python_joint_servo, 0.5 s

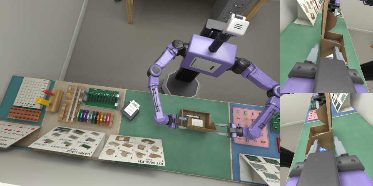R joints 98 26 75 58 13 -83 -64, 609 -23 168, -17 90 -41, 98 19 0, 50. L joints 109 63 66 89 3 -66 -64, 571 199 169, 16 -90 -41, -98 -18 0, 50. Torso joints 639. Base. Camera 795 -285 1243, -27 -11 -96, -33 94 -2
right.servo_j([1.702, 0.462, 1.309, 1.006, 0.221, -1.453, -1.117])
right.gripper.move(0.050)
left.servo_j([1.899, 1.099, 1.144, 1.551, 0.044, -1.154, -1.123])
left.gripper.move(0.050)
torso.move(0.639)
base.move(0.000, 0.000, 0.000)

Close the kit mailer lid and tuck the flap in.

right.servo_j([1.696, 0.406, 1.309, 0.953, 0.224, -1.444, -1.114])
right.gripper.move(0.022)
left.servo_j([1.887, 1.047, 1.148, 1.517, 0.052, -1.129, -1.131])
left.gripper.move(0.022)
